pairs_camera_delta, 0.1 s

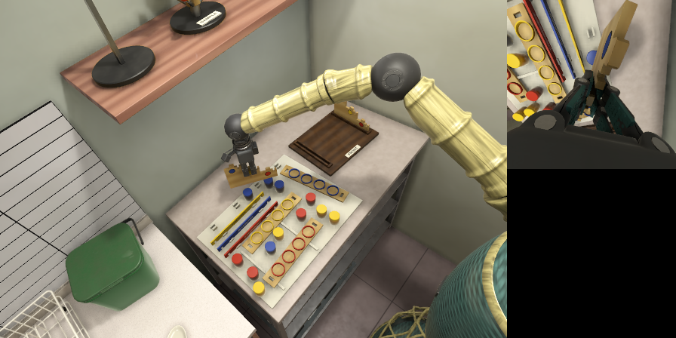R -16 4 1219, 15 61 78, -22 -75 63, 8. Base. Camera 1123, -16 -61 -77

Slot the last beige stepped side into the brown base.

position x=+37 y=-25 z=+15 rotation rx=+1.2 ry=+6.2 rz=+7.1 grip=-2 | base forward=+0 left=+0 turn_left=+0.0
